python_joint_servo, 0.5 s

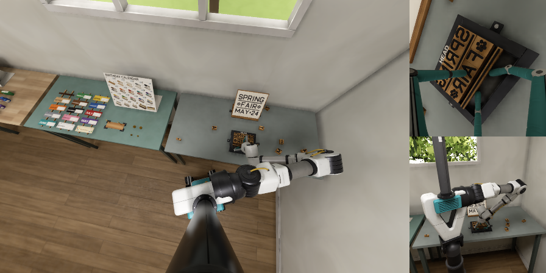R joints 61 94 -127 139 1 -56 -71, 298 -415 10, 37 -17 -91, -83 37 -41, 57, tips 0 -35 179, 30 18 179, -30 18 179. Torso joints 464. Base. Camera 29 -25 1123, 36 -8 -93, -24 -97 -1
arm.servo_j([1.061, 1.640, -2.218, 2.420, 0.020, -0.969, -1.244])
arm.gripper.move(0.057)
arm.move_thumb(0.000, -0.035, 0.179)
arm.move_index(0.030, 0.018, 0.179)
arm.move_middle(-0.030, 0.018, 0.179)
torso.move(0.464)
base.move(0.000, 0.000, 0.000)

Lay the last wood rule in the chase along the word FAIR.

arm.servo_j([1.066, 1.632, -2.204, 2.403, 0.028, -0.966, -1.248])
